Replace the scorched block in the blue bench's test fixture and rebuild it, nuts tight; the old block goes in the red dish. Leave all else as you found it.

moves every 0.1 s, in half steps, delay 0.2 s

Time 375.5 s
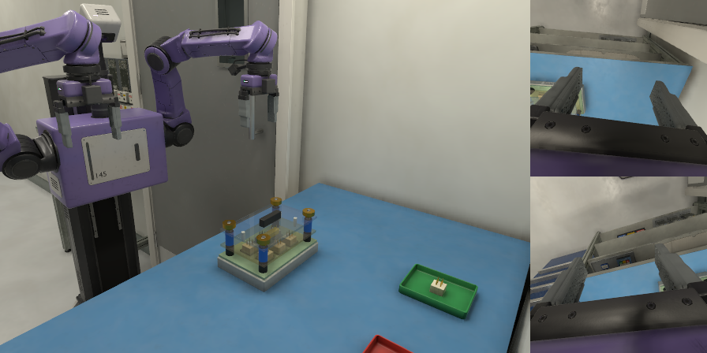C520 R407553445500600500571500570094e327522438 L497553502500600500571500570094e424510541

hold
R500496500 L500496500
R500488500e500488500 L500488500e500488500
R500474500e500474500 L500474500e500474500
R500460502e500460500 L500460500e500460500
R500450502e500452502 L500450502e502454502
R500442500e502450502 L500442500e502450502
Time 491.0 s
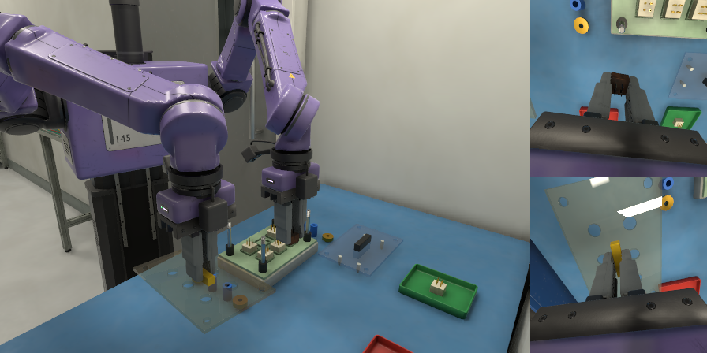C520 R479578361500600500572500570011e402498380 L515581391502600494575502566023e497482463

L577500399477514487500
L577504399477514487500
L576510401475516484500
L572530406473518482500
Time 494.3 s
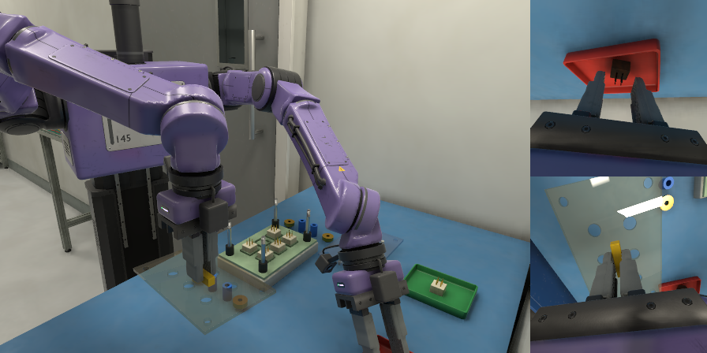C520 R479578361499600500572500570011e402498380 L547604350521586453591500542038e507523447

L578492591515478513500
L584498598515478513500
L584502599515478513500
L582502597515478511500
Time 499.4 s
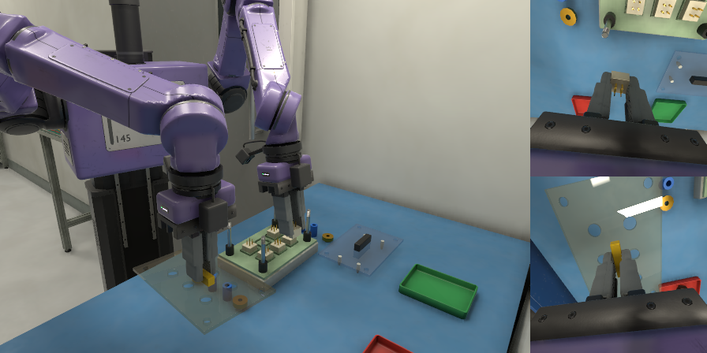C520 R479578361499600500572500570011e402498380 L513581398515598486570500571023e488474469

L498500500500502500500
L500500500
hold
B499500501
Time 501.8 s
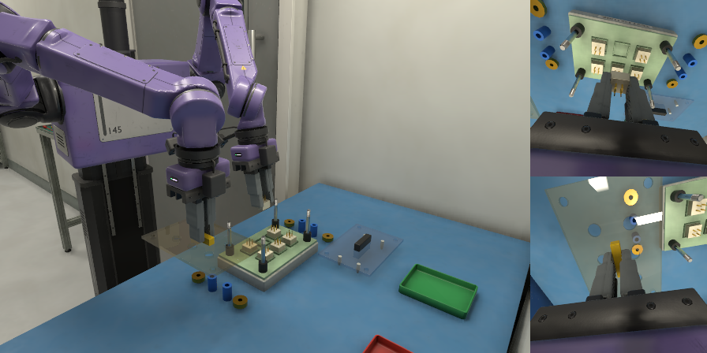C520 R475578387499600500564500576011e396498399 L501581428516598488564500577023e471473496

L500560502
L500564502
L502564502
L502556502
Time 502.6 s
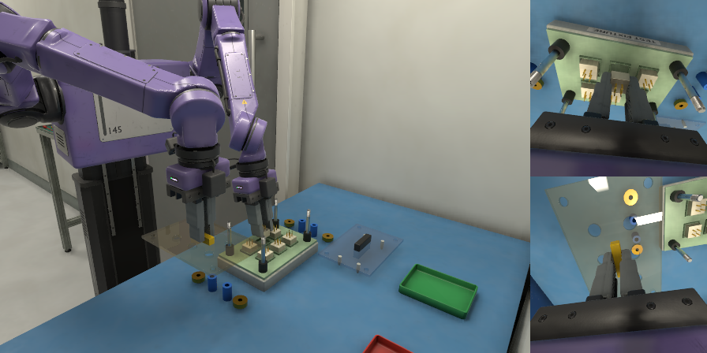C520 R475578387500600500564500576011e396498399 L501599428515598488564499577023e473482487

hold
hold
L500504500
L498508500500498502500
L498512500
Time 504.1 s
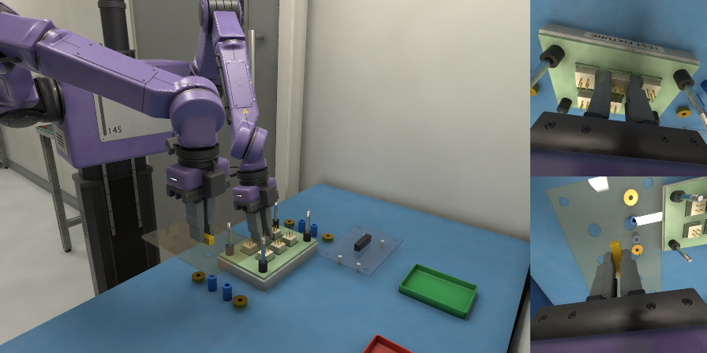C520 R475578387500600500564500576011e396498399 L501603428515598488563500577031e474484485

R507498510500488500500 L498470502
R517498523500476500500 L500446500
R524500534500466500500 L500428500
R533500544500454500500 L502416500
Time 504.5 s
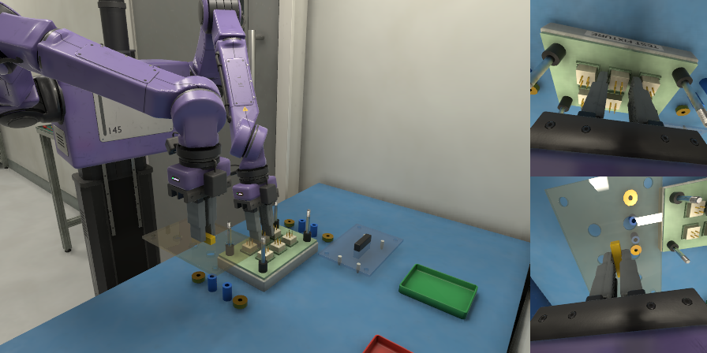C520 R476578388499600500562500579011e396499400 L501601428515598488563500577031e474483486

R541500553500442500500 L502414502
R546498559500434498500e535522512 L519430521502500502500
R550498561500432498500e537526514 L543454551504500504503
R550500563500430498500e541528517 L565480576505500508500
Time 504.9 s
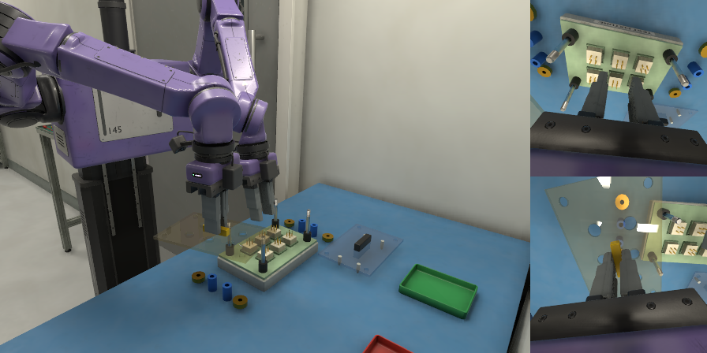C520 R481578396499600500538500593011e401501402 L501587428515598487563500577031e472476493

R552500563500430500500e545528523 L577494589507500508500
R552500563500430500500e544528527 L582504593507500508500
R550498563500430500500e548528533 L582508593508500506500
R548498563500430498500e544530533 L577526589507500508500
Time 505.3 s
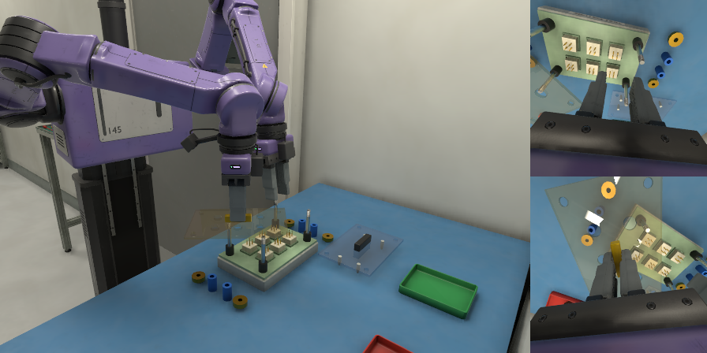C520 R491578407500600500493500600011e409506405 L511581440511599490563501577034e479472504

R548498561500432498500 L569548583509500509500
R543504553500436498500 L556574568509500509500
R535512542500442500500 L539590547509500509500
R522518527500454500500 L520584527508500506500
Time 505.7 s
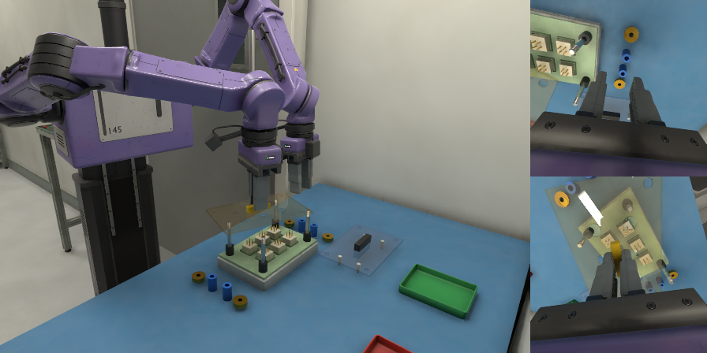C520 R500578419500600500450500587011e417511411 L525585457505600495564501577034e491473513

R511518515500466498500 L507566512506500504500
R504514506500480498500 L502538504e521524489
L498516500500500500500e512512497
R498500500
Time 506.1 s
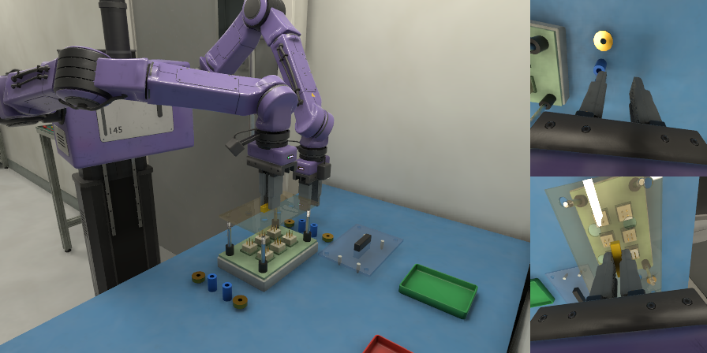C520 R505581425500600500425500567011e422516416 L531601464500600500564500577034e500482509

L500500500
hold
hold
hold
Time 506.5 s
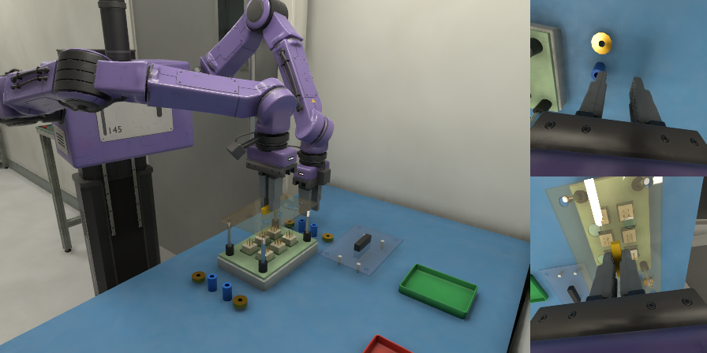C520 R505582425500600500423500564011e422516416 L531603464500600500564500577034e501483509

R500500500
R500504500
R500510500
R500512500
R500512500
R500512500
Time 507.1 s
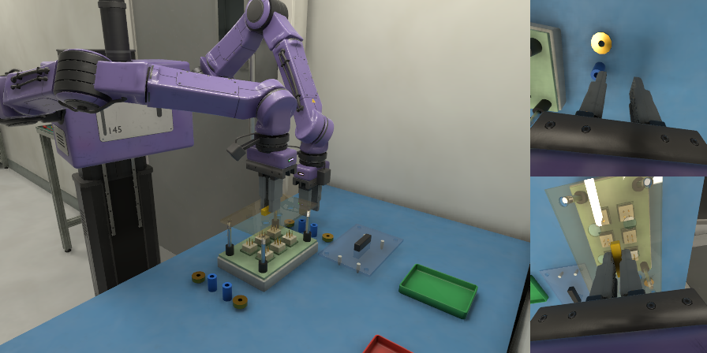C520 R505583425500600500423500564011e422516416 L531603464500600500564500577034e501483509

R498512500
R498512500
R498512500
R500512500
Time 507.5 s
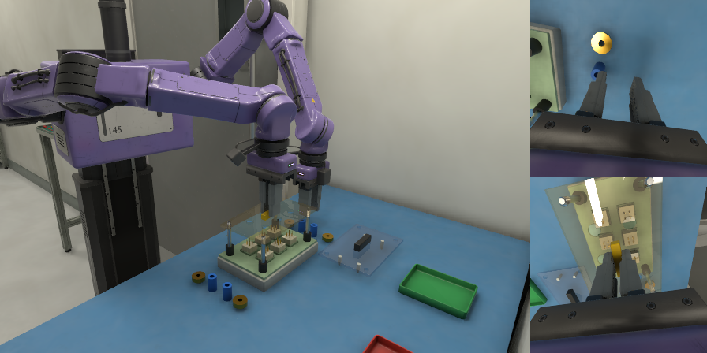C520 R505585425500600500423500564011e422518416 L531603464500600500564500577034e501483509

R500512500
R500508500
hold
hold
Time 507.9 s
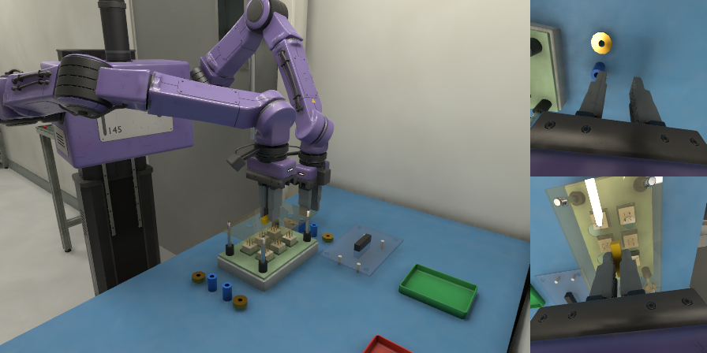C520 R505588425500600500423500564011e422519416 L531603464500600500564500577034e501483509

hold
R500510500e502512498
R500522500e504518498
R500536500e504524498
R500540500
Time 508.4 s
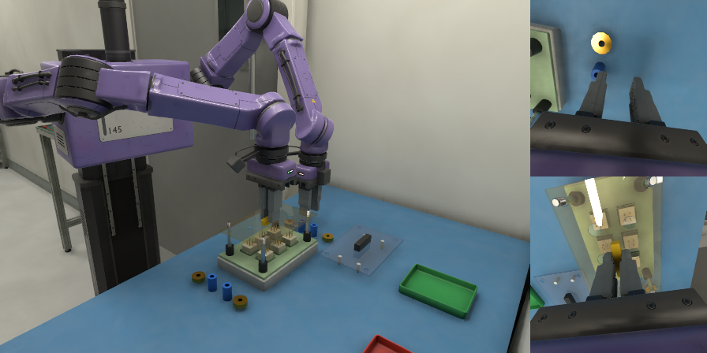C520 R505589425500600500423500564011e422519415 L531603464500600500564500577034e501483509

R498536500
R500526500
hold
R500506502
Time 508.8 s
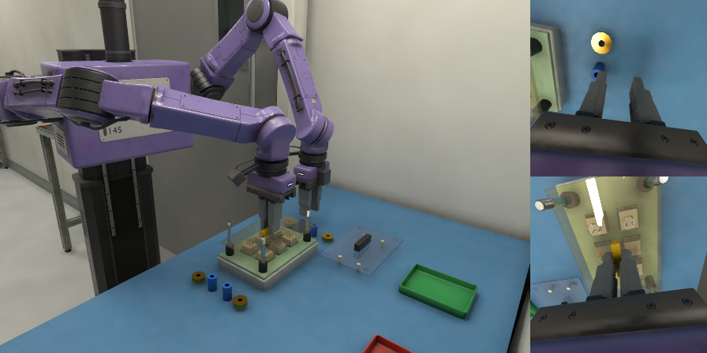C520 R505596425500600500423500564011e423523415 L531603464500600500564500577034e501483509

hold
hold
hold
R500498500500500500500
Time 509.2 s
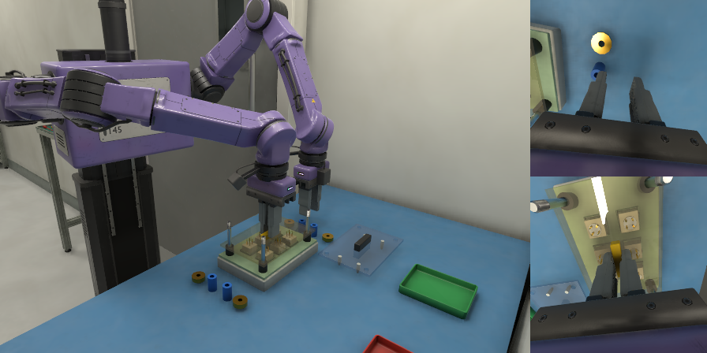C520 R505597425499600499423500564011e424524416 L531603464500600500564500577034e501483509

hold
hold
hold
R500500500500500500515
hold
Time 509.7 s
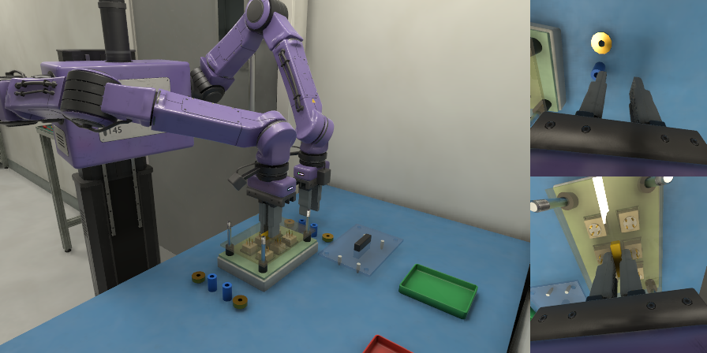C520 R505597425499600500423500564011e424524416 L531603464500600500564500577034e501483509

hold
hold
R498494500 L498500498
R500480500500500498500 L493500492
R500462500 L487500485
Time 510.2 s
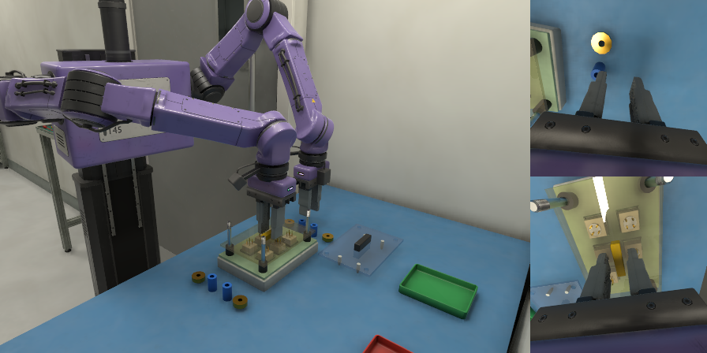C520 R505597425499600500423500564026e424524416 L531603464500600500564500577034e501483509

R500440502 L479498477
R494430494502510500500 L478498475
R485434477502532500500 L479500477
R471450454500554500507e470462472 L485500483
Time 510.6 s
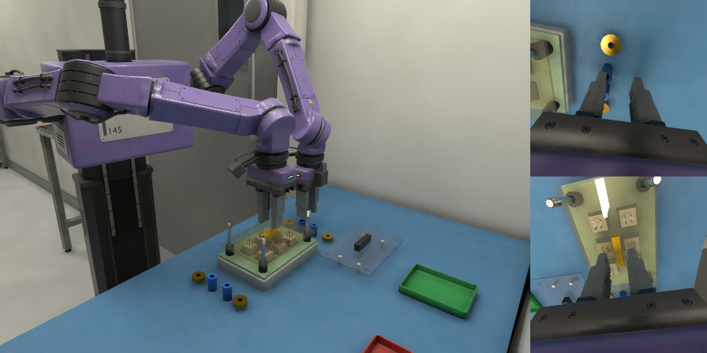C520 R505589425500600500423500564026e423521416 L528603461500600500564500577034e500483507

R454472429500572500500e455466455
R444492408500582500500
R436506400502590500500
R438522402502596502500
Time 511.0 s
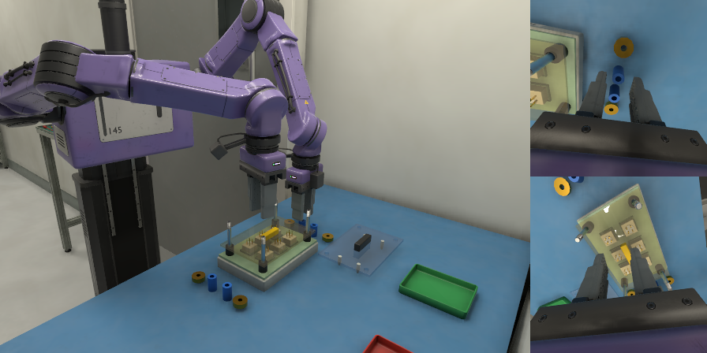C520 R499581415501600500451501587033e417513411 L526603458500600500564500577034e499483505

R444542410500604502500e460492467
R455564425500606502500e475506476
R467582448500602500500e491516485
R478586467500588500500e504522494
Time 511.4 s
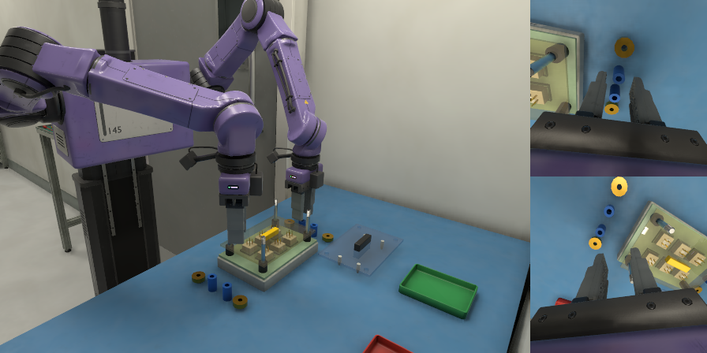C520 R488586398500600500512500599033e408509403 L526603458500600500564500577034e499483505

R489570483500564500500
R496548494500540500500
R500524500500520500500
hold
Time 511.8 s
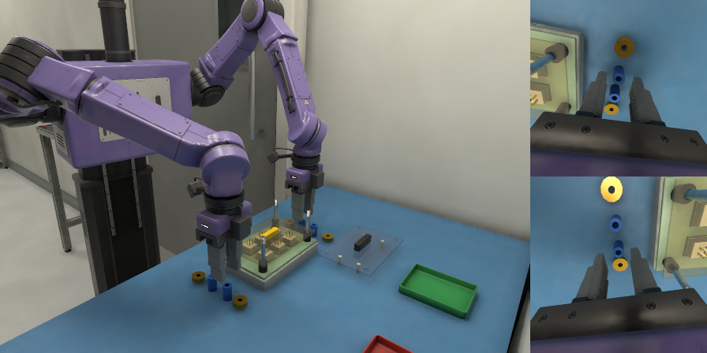C520 R484601392500600500560500580033e407512401 L526603458500600500564500577034e499483505

hold
hold
R500508500 L500510500
R500520498 L500520502
R500530498 L500530502
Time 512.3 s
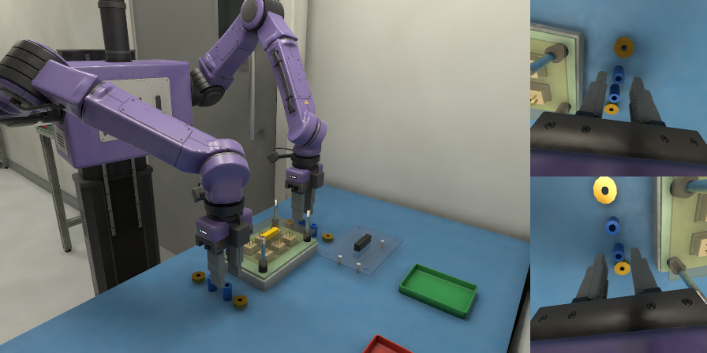C520 R484603392500600500564500577033e408514401 L526603458500600500564500577034e499483505

R500534500498500500500 L500532500
R500530500 L500530500
R500524500 L500524500
R500514500 L500514500
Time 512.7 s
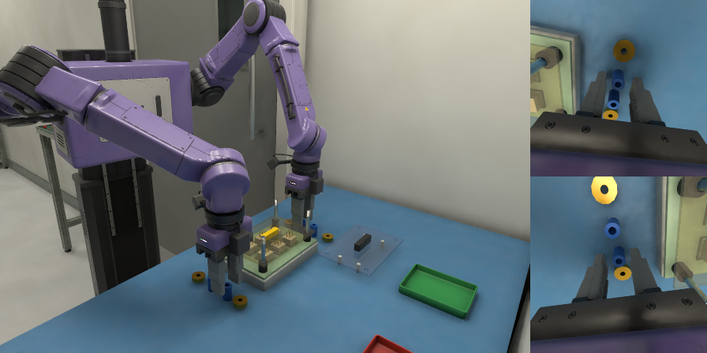C520 R484607391500600500564500577033e410516402 L526607458500600500564500577034e500486502

L500506500
hold
R500498500500500500479 L500500500500500500478
hold
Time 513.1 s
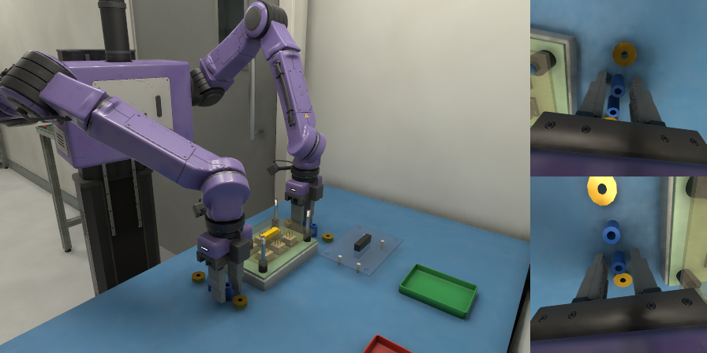C520 R485611391500600500564500577033e410518402 L526611458500600500564500577034e501488501

hold
R500500500
hold
R500500500500500500494 L498500500500500500494
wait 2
R500486500 L500484500
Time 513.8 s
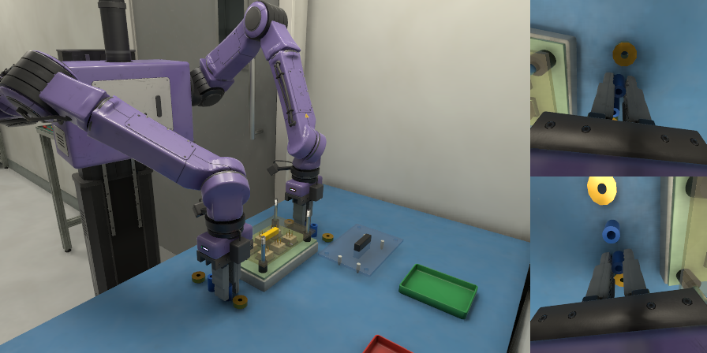C520 R485611391500600500564500577017e410518402 L526611458500600500564500577017e501488501

R500468500 L500466500
R500442500e484470497 L500442500
R500424502e484466497 L498426502
R506406506 L492406497
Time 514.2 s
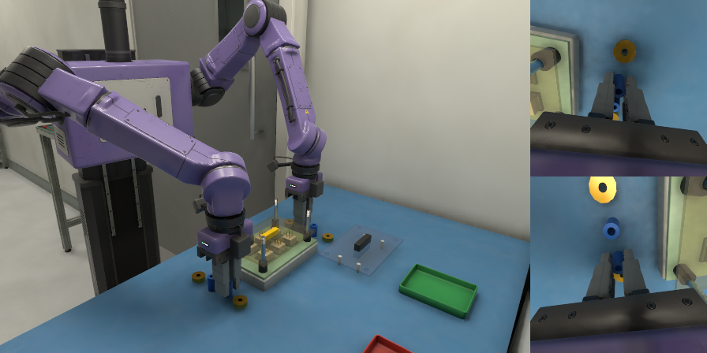C520 R485607391500600499564500577017e410516402 L526607458500600500564500577017e500486502

R513396511 L483396491
R533398524 L463398478
R552410535 L444412468
R567438546 L431440458
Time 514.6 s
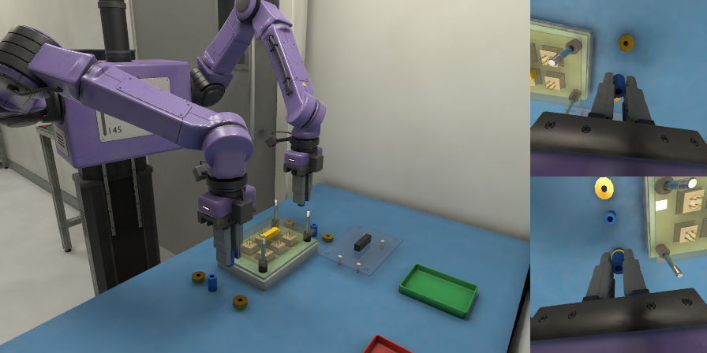C520 R486590393500600499564500577017e407508403 L524590457500600500564500577017e495478509

R573468547 L425468455e461486487
R558500538 L442500464
R535520522 L465518478
R515518509 L487520491
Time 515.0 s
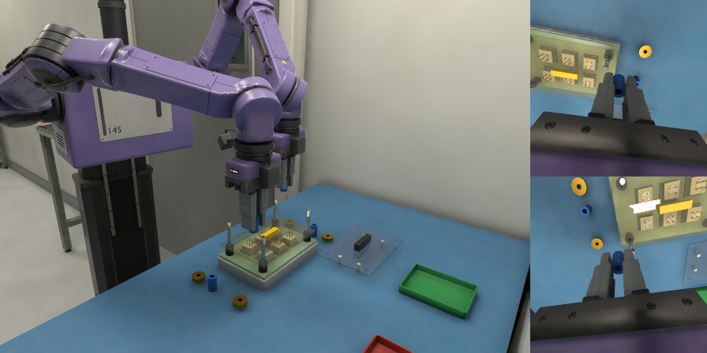C520 R498579401499600500564501577017e416508411 L511579449501600500564500577017e485472509

R504510502 L494510498
hold
R498500500
hold
